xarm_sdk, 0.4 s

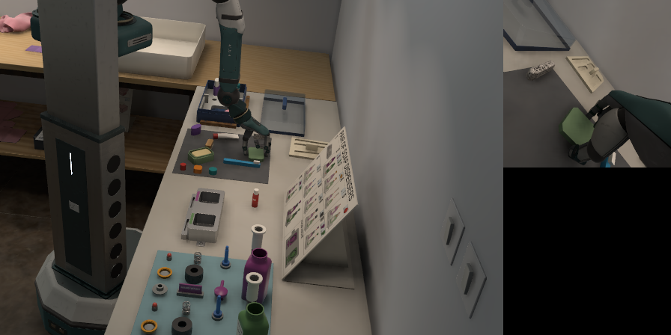R 284 -447 17, -9 -6 -99, 56 -83 0, 36, tips 15 12 125, 15 83 126, 6 43 74. Base. Camera -1315 -1311 1026, 76 41 -51, 53 -84 10
arm.set_servo_cartesian([284.4, -446.9, 17.4, -179.9, 6.2, 33.8])
arm.set_gripper_position(321)
arm.move_thumb(14.8, 12.1, 124.7)
arm.move_index(14.6, 83.5, 125.8)
arm.move_middle(6.2, 43.2, 74.1)
base.move(0.0, 0.0, 0.0)

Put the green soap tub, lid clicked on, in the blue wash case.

arm.set_servo_cartesian([284.4, -446.8, 17.5, -179.9, 6.1, 33.9])
arm.set_gripper_position(256)
arm.move_thumb(15.7, 18.2, 123.7)
arm.move_index(15.6, 76.1, 124.9)
arm.move_middle(6.3, 43.7, 73.6)
